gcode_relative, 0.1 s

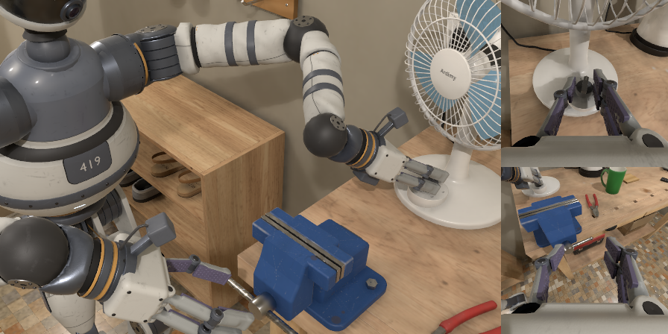R 543 -68 1014, 39 73 -57, 88 -47 0, 70. L 533 410 946, 42 76 -50, 90 -43 11, 30. Camera 879 -339 1532, -59 55 -60, 68 73 0

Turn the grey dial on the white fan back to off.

T2 G91 G1 X0.4 Y-0.2 Z0.1 A-0.5 B0.2 C4.2 S25.1
